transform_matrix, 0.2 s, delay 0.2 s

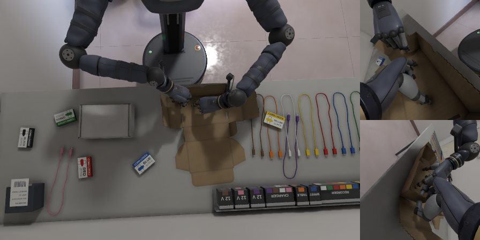R 498 -6 850, 38 -3 -93, 11 99 1, 5, tips 17 31 106, 19 57 107, 6 45 63, -9 40 59, -22 40 54. L 516 113 812, 1 1 -100, 9 100 1, 72, tips 14 11 123, 15 -108 123, 7 -43 74, -10 -40 66, -21 -39 59. Base. Camera 711 -42 1778, -14 2 -99, 9 100 1
right matrix: -0.920 0.106 0.376 0.498 0.102 0.994 -0.032 -0.006 -0.377 0.009 -0.926 0.850; gripper: 0.005; thumb: 0.017 0.031 0.106; index: 0.019 0.057 0.107; middle: 0.006 0.045 0.063; ring: -0.009 0.040 0.059; little: -0.022 0.040 0.054
left matrix: -0.996 0.090 0.013 0.516 0.090 0.996 0.013 0.113 -0.011 0.014 -1.000 0.812; gripper: 0.072; thumb: 0.014 0.011 0.123; index: 0.015 -0.108 0.123; middle: 0.007 -0.043 0.074; ring: -0.010 -0.040 0.066; little: -0.021 -0.039 0.059
base: 0.000 0.000 0.000

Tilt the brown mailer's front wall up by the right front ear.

right matrix: -0.922 0.107 0.371 0.497 0.100 0.994 -0.038 -0.008 -0.373 0.002 -0.928 0.844; gripper: 0.011; thumb: 0.017 0.026 0.107; index: 0.017 0.068 0.108; middle: 0.006 0.045 0.077; ring: -0.009 0.040 0.065; little: -0.021 0.038 0.058
left matrix: -0.995 0.098 0.000 0.512 0.098 0.995 0.018 0.114 0.002 0.018 -1.000 0.803; gripper: 0.057; thumb: 0.020 0.008 0.123; index: 0.020 -0.108 0.123
